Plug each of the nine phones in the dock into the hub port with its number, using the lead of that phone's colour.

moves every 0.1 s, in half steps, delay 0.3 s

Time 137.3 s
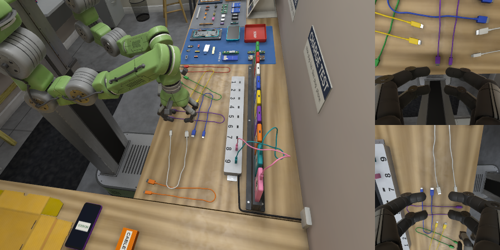C552 R474651375500600500402500518036t518474631i518526630m482526630r482474630e400611383 L459664421494600496480495402025t518521631i518480630m482480630r482520631e404622468

L508544494
L514566491
L514574489
L512568491
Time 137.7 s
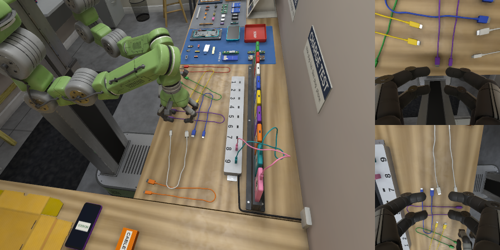C552 R473651374500600500402500518036t518474631i518526630m482526630r482474630e400611383 L459667420494600497480495402025t518521631i518480630m482480630r482520631e404623468

L508550492500500498500
L504524496
L500506500
hold
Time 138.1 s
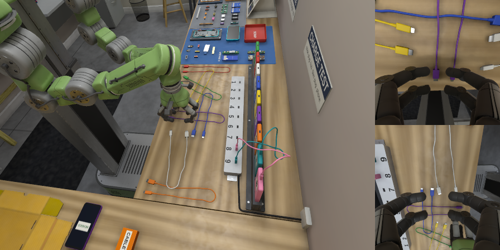C552 R474651374500600500402500518036t518474631i518526630m482526630r482474630e400611383 L463681418493600497480496402025t518521631i518480630m482480630r482520631e406631466

hold
L502520504500504500500
L506538506
L504540504500504500500
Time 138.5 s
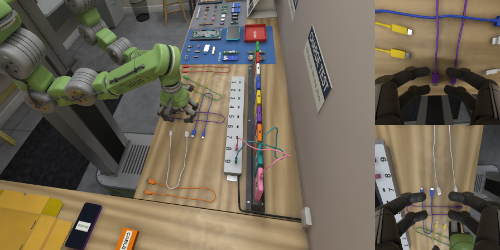C552 R474651374500600500402500518036t518474631i518526630m482526630r482474630e400611383 L463683417494600497480496402025t518521631i518480630m482480630r482520631e406633466

L502532502t500496500i500502500m500502500r500497500
L500520502t500494500i500505500m500505500r500495500
L498508502r500495500
L496506502t500497500i500504501m500505500r500495500
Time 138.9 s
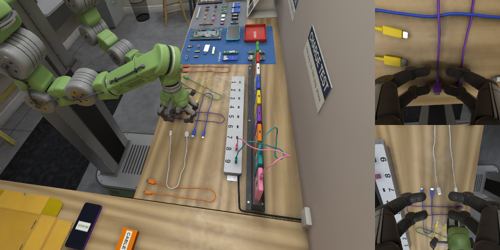C552 R474651374500600500402500518036t518474631i518526630m482526630r482474630e400611383 L464690418494600497477496403024t518520631i518480630m482480630r482520631e407635466

Lt500498500i500504501m500505500r500495500
Lt500498500m500500501r500499500
Lt500497501i500503502m500499500
Lt500497500i500504501r500500499
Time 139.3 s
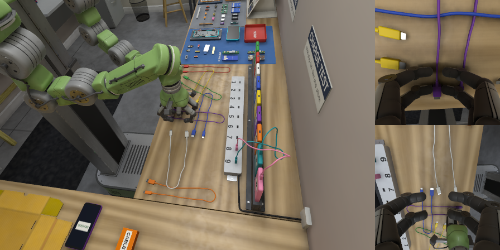C552 R473651374500600500402500518036t518474631i518526630m482526630r482474630e400611383 L465691418495600497477496403013t518514630i518485629m482485631r482515631e407636466

Lt500497500
Lt500497501i500504501
Lt500497501i500503501
Lt500497501i500503501
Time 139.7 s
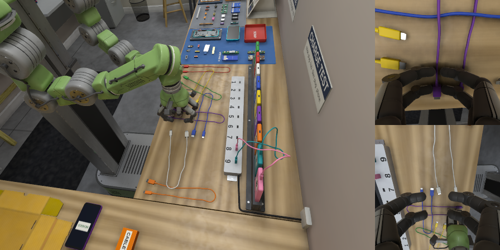C552 R474651374500600500402500518036t518474631i518526630m482526630r482474630e400611383 L465691418495600497477496403007t518511630i518489630m482484631r482515631e407636466

Lt500497501i500504501
L496506502
Lt500497500i500504501
Lt500497498i500506497m500507497r500493497
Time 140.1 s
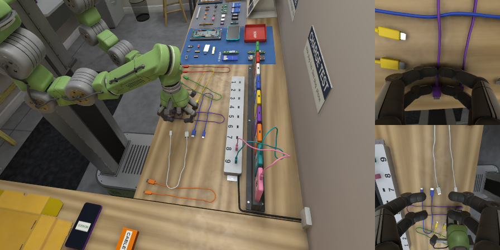C552 R473651374500600500402500518036t518474631i518526630m482526630r482474630e400611383 L465691418495600497477496403000t518508630i518492630m482484631r482515631e407636466

Lt500488491i500519487m500520488r500480488
Lt500481483i500529474m500530477r500471477
L496502502t500479482i500531471m500532474r500469474
L496480502i500531472
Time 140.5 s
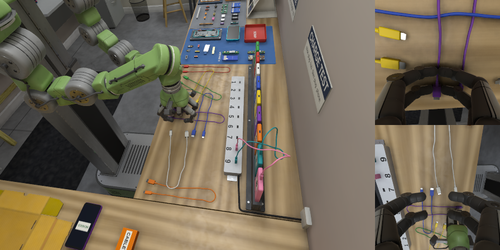C552 R473651374500600500402500518036t518474631i518526630m482526630r482474630e400611383 L465691418495600497477496403000t518507631i518493631m482485630r482514630e406636466

L500454500500500498500
L512432497497498486500i500530473
L524430497495498474500
L534444497495498466500
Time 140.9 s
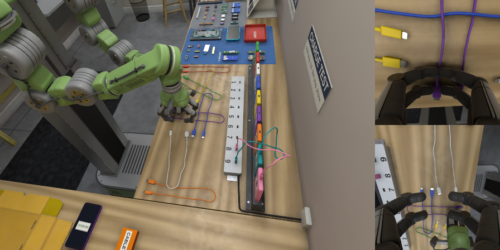C552 R474651374500600500402500518036t518474631i518526630m482526630r482474630e400611383 L464689418494600497477496403000t518506629i518494629m482486630r482513630e406636466

L538462496494498462500
L540472494494498460500
L540472494492498460500
L540472494492498460500
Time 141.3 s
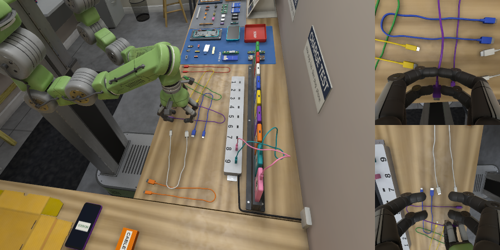C552 R473651374500600500402500518036t518474631i518526630m482526630r482474630e400611383 L471676417514599494478497402000t518506630i518494629m482486630r482513630e404634467

L540472496492498460500
L540472494492498460500
L538474494492498460500
L540474494494498460500
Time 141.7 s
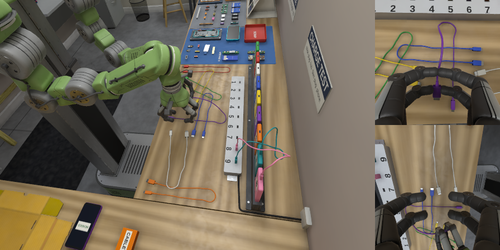C552 R474651374500600500402500518036t518474631i518526630m482526630r482474630e400611383 L481670416542590490479499402000t518506630i518494629m482486630r482513630e400638470

L540474494494498460500
L544476494492498460500
L546482496492498460500
L550486496492500458500
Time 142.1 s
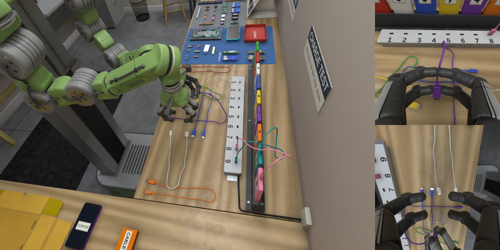C552 R474651374500600500402500518036t518474631i518526630m482526630r482474630e400611383 L490664414565574487480500402000t518506630i518494629m482486630r482513630e396642472

L552490494492500458500
L556496494492500460500
L560502493492500460500
L566510493492500458500
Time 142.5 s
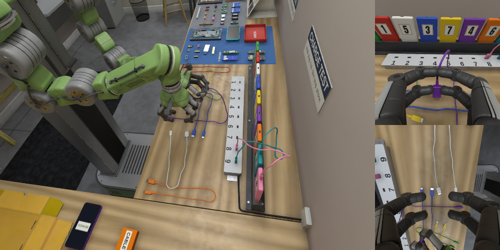C552 R474651374500600500402500518036t518474631i518526630m482526630r482474630e400611383 L500660413582555485481501402000t518506630i518494629m482486630r482513630e394647473

L574518491492500460500
L584530488492500464500t501479482
L585540486493500470500
L571540487495502480500
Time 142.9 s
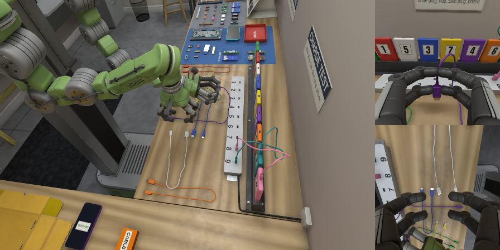C552 R474651374500600500402500518036t518474631i518526630m482526630r482474630e400611383 L515660411595525483482501402000t517506630i518495629m482486630r482513630e396651473

L550530492497502488500i500530472r500468474
L526516499
Lt501479481
hold
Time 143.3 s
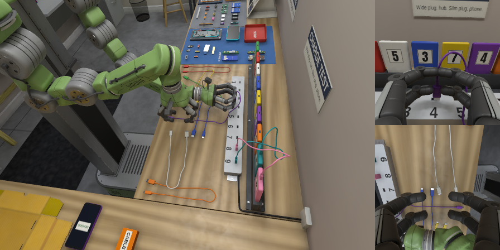C552 R474651374500600500402500518036t518474631i518526630m482526630r482474630e400611383 L532667408598506481481500402000t518506630i518495629m482486630r482513630e407653466

L498498502
hold
hold
hold
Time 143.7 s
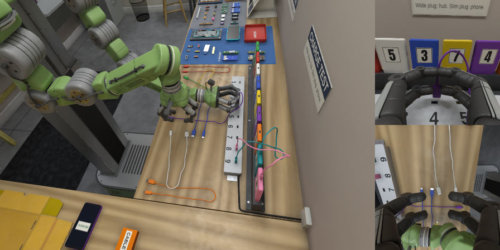C552 R473651374500600500402500518036t518474631i518526630m482526630r482474630e400611383 L534669408598505481481500402000t519506630i518495629m482486630r482513630e410652464

hold
hold
hold
hold
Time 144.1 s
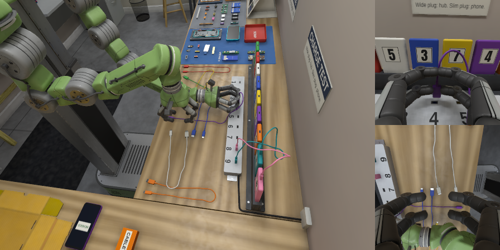C552 R474651374500600500402500518036t518474631i518526630m482526630r482474630e400611383 L534669408598505481481500402000t519506630i518495629m482486630r482513630e410652464

L502508504502496500500
L506516508504496498500
L504516506
L500512504500498500500
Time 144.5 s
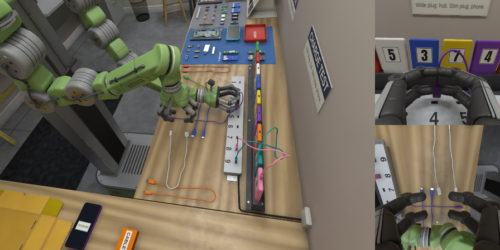C552 R474651374500600500402500518036t518474631i518526630m482526630r482474630e400611383 L534669408598505481481501402000t519506630i518495629m482486630r482513630e410652464

L498510500
L496514500
L496520502
L496526502
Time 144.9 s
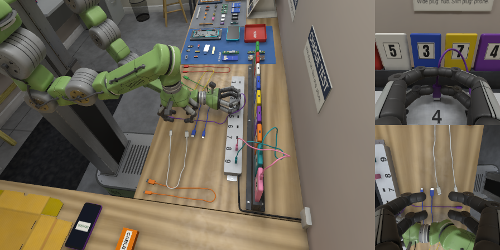C552 R474651374500600500402500518036t518474631i518526630m482526630r482474630e400611383 L535672409599504484484502401000t519506630i518495629m482486630r482513630e412652463

L494530504
L494532504
L494530504
hold
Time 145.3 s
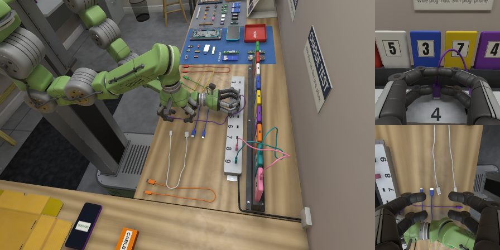C552 R473651374500600500402500518036t518474631i518526630m482526630r482474630e400611383 L535674409599503484484502401000t519506630i518495629m482486630r482513630e413651462

hold
hold
R502522492494496500500t500505500i500495500m500495500r500505500 L494514504t500481484i500527476m500530477r500471477
R501548484488492501500i500490500m500490500r500510500e500536504 L494506504t500494493i500512490m500518489r500483489
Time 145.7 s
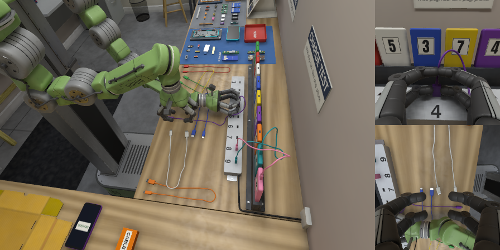C552 R473651374500600500402500518036t518474631i518526630m482526630r482474630e400611383 L535675409599503484484501401000t519506630i518495629m482486630r482513630e413651462

R501574476480488503500i500495500m500495500r500505500e498552506 L494502502t500509499i500492499m500500498r500501498
R501586472476486503500t500502500i500495500m500495500r500505500e496558506 L494498502t500505500i500493501m500502500r500499500e496504502
R501594472476486501500t500502500i500497500m500497500r500503500e492558506 L496498502t500510502i500486503m500496501r500506501e498496502
R499592478480488501500t500503500 L494494502t500512502i500484503m500490501r500512501
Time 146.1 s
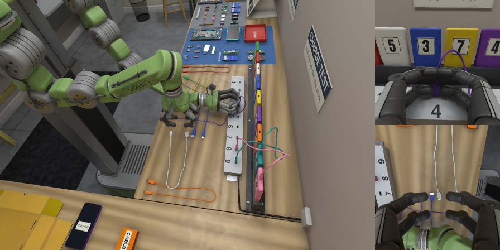C552 R474658372500600494401500514026t518478631i518520631m482520631r482480631e400614383 L535675409599505484484502401000t519508630i518495629m482486630r482513630e412652463

R497578488486492501500t500504500 L480492505t500515501i500483501m500483500r500519500
R498556496492494498500t500502499i500496499m500496499r500504499 L466490507t500516503i500483503m500482503r500518503
R498528500496498498500t500506497i500489495m500489495r500511495 L456484510500500500500t500515508i500483510m500483510r500516510
Rt500501499i500498499m500498499r500502499 L450478512502500504500t500511509m500490510
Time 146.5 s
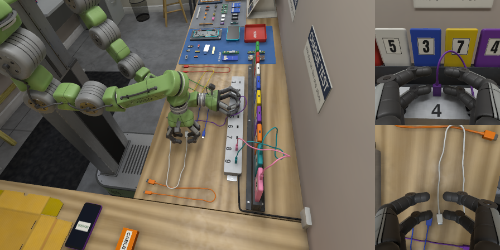C552 R474678366499598479400500505020t518481631i518517631m482517630r482483631e399626385 L534674409599505484484502401025t519521631i518480631m482479631r482521631e412652463

Rt500500501i500504502m500504502r500497502 L447466514503500514500t500505506r500504506
R498498500i500506503m500506503r500494503 L447452514503500526500
L448442510505500532500e469486521
L452442508506502536500
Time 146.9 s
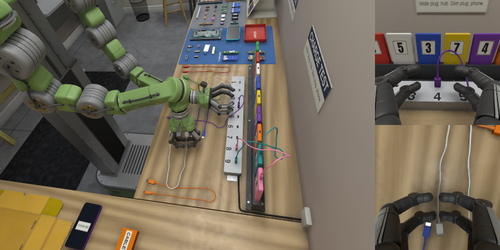C552 R474683365499597476400500503010t518485629i518511628m482511628r482489628e398630385 L525671411598508484484503401062t519539640i518460640m482460640r482540640e404654468

L456446512506500538500
L459452516504498538500t500502500
L463462524498494538500
L469470529490488540500t500501500
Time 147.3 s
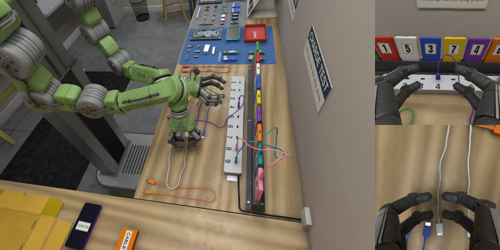C552 R474683365499597476400500503016t518484631i518516631m482516631r482484631e398629385 L514660413594531484482501402062t519539641i518460641m482460642r482540641e397652472

L474478537482480543500
L478484543478472543500t500498498i500503496m500503496r500497496
L480490547474464543500t500493493i500509490m500508489r500491490
L482492549470456541500t500488490i500512491m500511490r500488491
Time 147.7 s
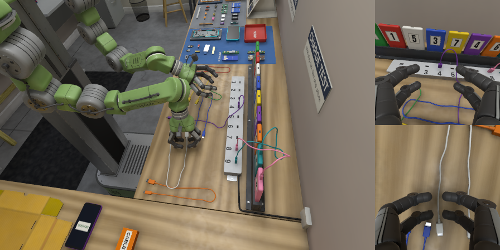C552 R474683365499597476400500503016t518484631i518516631m482516631r482484631e398629385 L507654417584552486486495401064t519540641i518460641m482460642r482540641e397647472

L482494549470452541500i500510494m500509494r500491494
L484494549472450541500i500503498m500503498r500498498
L484496549476448541500t500497499i500502499m500503499r500498499
L484496551478446541500t500500504i500510496m500510496r500490496
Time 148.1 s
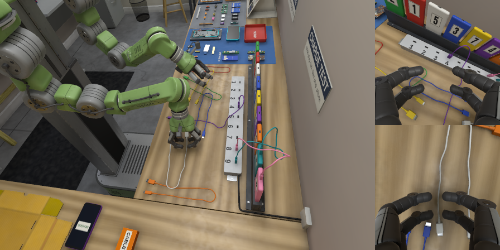C552 R474683365499597476400500503016t518484631i518516631m482516631r482484631e398629385 L501652428566575491519473406044t519530633i518470632m482470632r482529632e402642471

L482494551482444539500t500507504i500501500m500502500r500498500
L482494549484444539500t500500499m500499501r500501501
L482496549488444539500t500497497
L484496549490444538500
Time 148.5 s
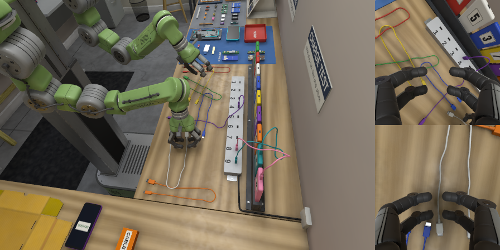C552 R474683365499597476400500503016t518484631i518516631m482516631r482484631e398629385 L497652438544590496559468426034t519528633i518477629m482477629r482523629e409636470

L484496547494448536500t500498499
L484496543497456532500
L485496535499466526500
L489496524501476520500
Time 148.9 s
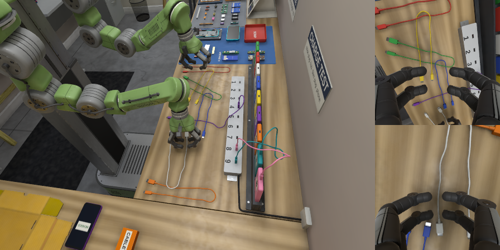C552 R474683365499597476400500503016t518484631i518516631m482516631r482484631e398629385 L492652447518598499590483459036t519526631i518474631m482474631r482526631e416627471

Re502502500 L493498512500488510500e504466504
hold
hold
hold
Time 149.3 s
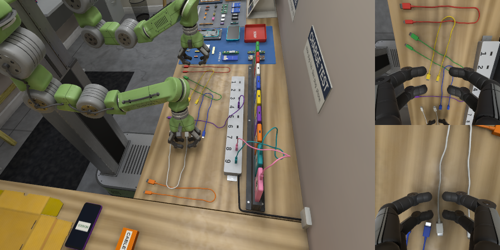C552 R474683365499597476400500503016t518484631i518516631m482516631r482484631e398629385 L490651454501600500598499481036t519526631i518474631m482474631r482526631e420617473

R496514500498498500500
R496530500
R496534500498498500500
R498528500t500504500i500497500m500497500r500503500
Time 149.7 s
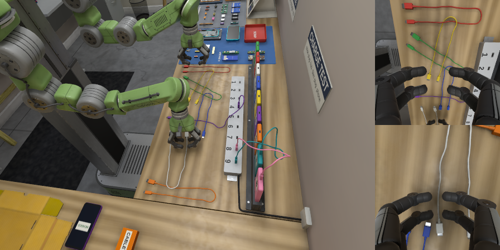C552 R474683365500597476400500503016t518484631i518516631m482516631r482484631e398630385 L489651454501600500598499481036t519526631i518474631m482474631r482526631e419615474

R498518502t500506500i500495500m500495500r500505500
R498506500t500506500i500495500m500495500r500505500
Rt500504500i500495500m500495501r500505501
Rt500503500i500495500m500496501r500504501
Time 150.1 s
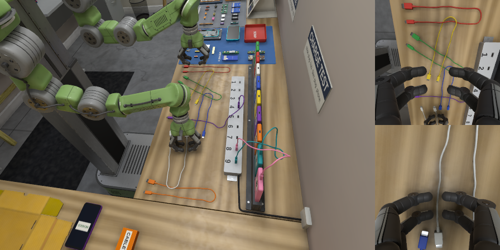C552 R474690365499597475400500502014t518485631i518515631m482515631r482485631e397632385 L489651454501600500598499481036t519526631i518474631m482474631r482526631e419615474

R498504500t500503500i500495500m500496501r500504501
Rt500504500i500495500m500495500r500505500
Rt500504500i500495500m500495500r500505500
Rt500505499i500494499m500495500r500505500
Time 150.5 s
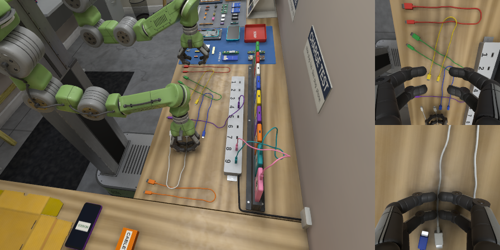C552 R474690365500597475400500502000t518492631i518508631m482508630r482492630e397633385 L489651454501600500598499481036t519526631i518474631m482474631r482526631e419615474

Rt500505499i500494499m500499500r500501500
Rt500506498
Rt500503497i500494496m500496498r500505498
Rt500505495i500490493m500492496r500508496
Rt500507494i500487491m500489494r500511494
R494502498m500488494r500512494
R489492482
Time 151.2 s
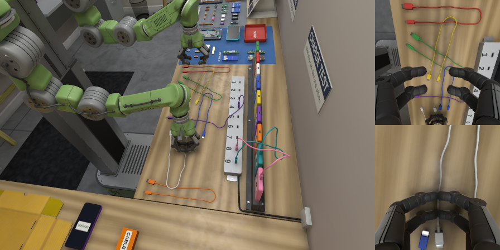C552 R474690365500597475400501502000t518495633i518506633m482507631r482493631e397633385 L489651454501600500598499481036t519526631i518474631m482474631r482526631e419615474

R483482467502502500500m500489494
R480490459
R478504461
R485508477
R494502492
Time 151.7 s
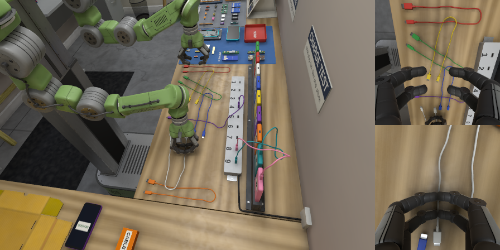C552 R473689362500597476400500503000t518495631i518505632m482507631r482493632e396632384 L490651454501600500598499481036t519526631i518474631m482474631r482526631e419615474

hold
hold
L498498502
hold
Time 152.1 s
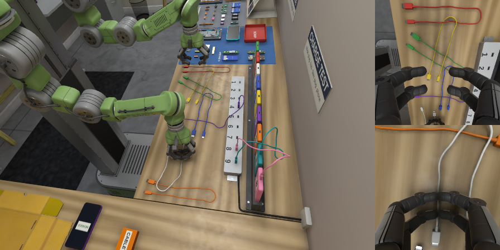C552 R470689357500597477400501503000t518495631i518505632m482507631r482493632e394633383 L489651454501600500598499481036t519526631i518474631m482474631r482526631e419615474

hold
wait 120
R498502500t500506496i500490494m500490494r500510494 Lt500495500i500505500m500505500r500495500
R498506500t500495500i500502498m500502498r500498498
Rt500481501i500519500m500518500r500482500 Lt500496500i500505500m500505500r500495500
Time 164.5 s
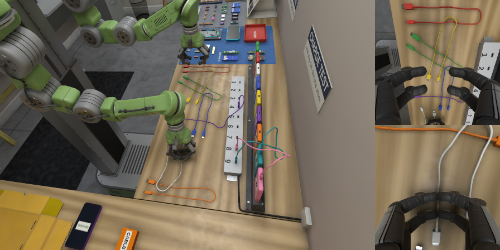C552 R470689357500597476400500503000t518495631i518505632m482507632r482493632e394633383 L489651454501600500598499481036t519526631i518474631m482474631r482526631e419615474

R498504500t500474501i500527501m500525501r500474501 L498500496t500499499i500504498m500504498r500496498
Rt500479501m500526502r500474502 L497506478t500492496i500514493m500514493r500486493
R498504500i500513500m500521501r500479501 L494512456t500501500i500501500m500501500r500499500
Rm500516501r500484501e502504500 L491520432498502500500t500496499i500507498m500507498r500493498e503506476
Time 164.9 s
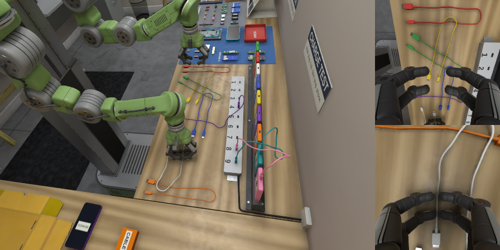C552 R470690357500597476400501503016t518482632i518515631m482515630r482486630e394633383 L489651454501600500598499481026t519521631i518479631m482479631r482521631e419615474

Rt500498502i500505503m500515504r500486504 L490524414496504498500t500503502i500493504m500493504r500507504e503504470
R496502500t500495507i500508509m500518511r500483510 L488528402e502510464
R496494498t500495507m500517512r500485511e502494500 L488530400496504498500i500494502
R494484496502502502500m500514510r500488509e502484498 L488530400496504498500
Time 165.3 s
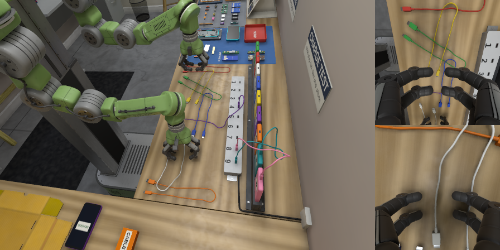C552 R470690357500597477400501503050t518467633i518532632m482536630r482463631e394633383 L488654443501600500598499480015t519518629i518486628m482486628r482514628e420616471

R494470492506506502500t500499502m500511507r500495506 L488530400496504498500m500499500r500501500
R495440488512508497500m500504504r500507502 L488532400
R497414486514510497500m500491499r500512498 L486534403496502498500
R495406486516510497500t500498500m500487497r500512497 L486538407496502496500
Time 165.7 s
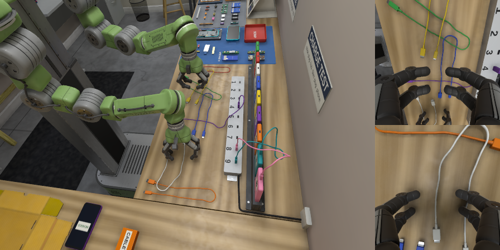C552 R470687356499598478400500504063t518462640i518540641m482552643r482447642e395632383 L487661422501600498597498477024t519520631i518480630m482480631r482520631e421619462

R497404486518510499500m500489497 L488542410496504496500
R497406486518512499500 L490552418
R499412486516510499500 L491558432496502498500
R500432490512508499500e517462481 L494556460e499512486
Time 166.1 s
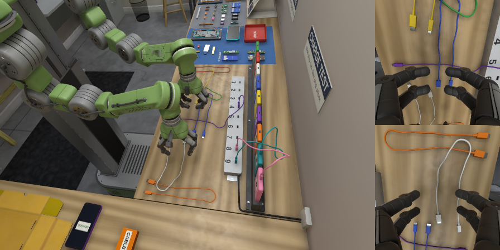C552 R470670353500599489401501511064t518461641i518540641m482544642r482458641e396625380 L485669402502600497597497476024t519520631i518480630m482480631r482520631e424623452

R498450494508506500500 L497546486496500498500e500514496
R498474500 L498526500
R498490502502500500500 L498508504
hold
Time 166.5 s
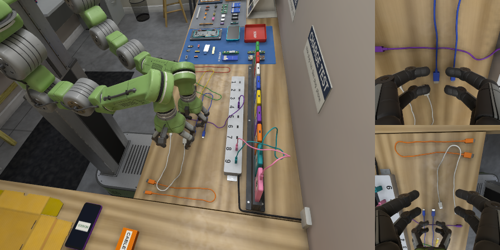C552 R470654351500600499402500518064t518460641i518540641m482541642r482460641e400614376 L483681389503600496597496474024t519520631i518480630m482480631r482520631e425625445

R498498502500500500500
hold
hold
L498498504
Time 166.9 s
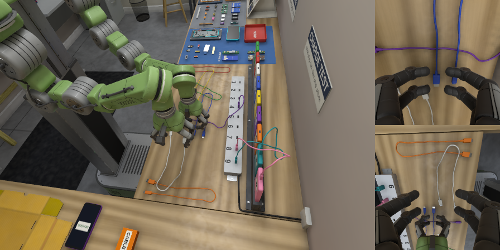C552 R470651351500600501402500518064t518460641i518540641m482541642r482460641e400612375 L483683389503600495597496474024t519520631i518480630m482480631r482520631e425626445

L500498506
hold
hold
hold
L496520502
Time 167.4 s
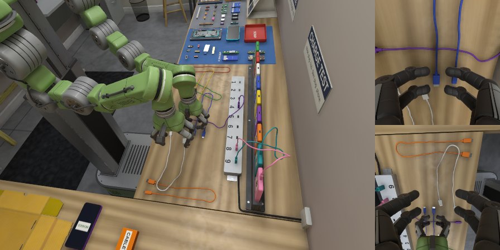C552 R470651351500600501402500519064t518460641i518540641m482541642r482460641e400612375 L483683389503600495597496474024t519520631i518480630m482480631r482520631e425626445

L496538504500500502500
L496540504
L498530504t500497500i500503500m500503500r500497500
L498518502t500495500i500505500m500505500r500495500
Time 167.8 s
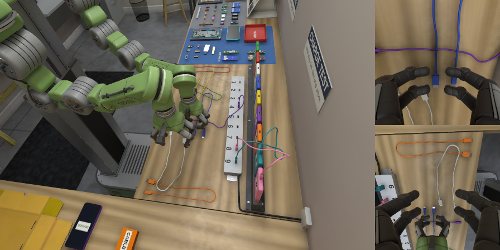C552 R470651351500600501402500519064t518460641i518540641m482541642r482460641e400612375 L484685390503600495597495474024t519520631i518480630m482480631r482520631e425627445

L500508502t500495500m500505500r500495500
L498506502i500504501m500505500r500495500
Lt500498500i500504501m500505500r500495500
Lt500497500i500504501m500505500r500495500
